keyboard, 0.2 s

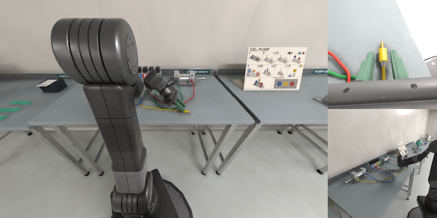R 107 382 481, 71 68 -16, -21 0 -98, 27. Base. Camera 416, 0 63 77, 100 0 0

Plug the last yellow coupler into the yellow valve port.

> d5 f11 s1
